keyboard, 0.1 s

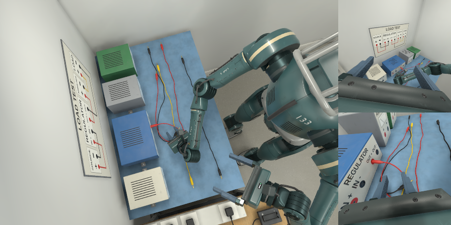R -48 1224 249, -44 62 65, 82 -1 57, 36. L 135 795 30, -85 30 43, 50 18 85, 110. Base. Camera 1291, -5 96 28, 100 5 0

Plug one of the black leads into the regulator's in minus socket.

R> d4 s3 e4
